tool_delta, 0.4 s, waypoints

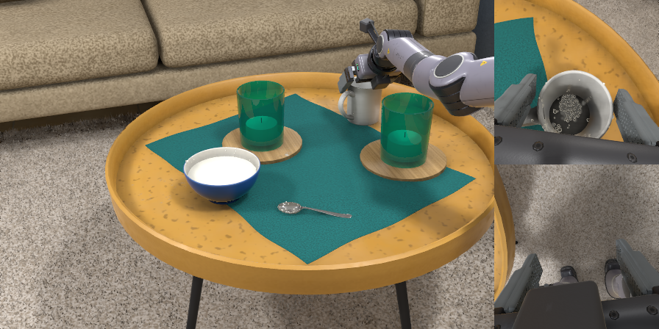R 639 565 1256, 0 100 0, 97 0 24, 94. L 247 629 1449, -17 70 70, 97 2 23, 94. Camera 1135, -2 50 87, 100 4 0

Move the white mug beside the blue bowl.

L500500500500500500478
